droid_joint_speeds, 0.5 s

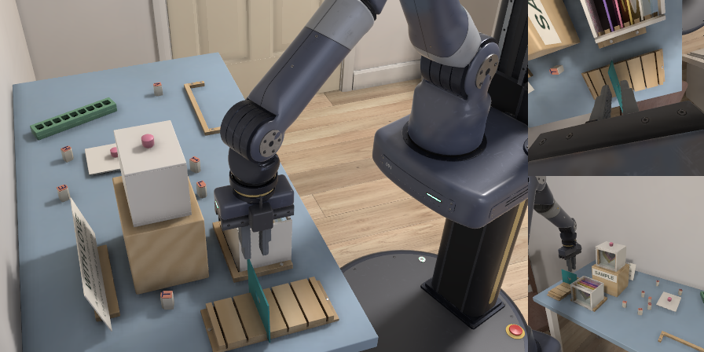R joints -5 44 79 0 57 -66, 555 44 132, 0 -1 -100, -95 32 0, 18. Torso joints 507. Camera 973 644 862, -46 -63 -62, -80 59 -1

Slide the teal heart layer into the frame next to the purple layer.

[-0.09, 0.19, -0.10, 0.00, -0.09, 0.09, 0.84, 0.000]
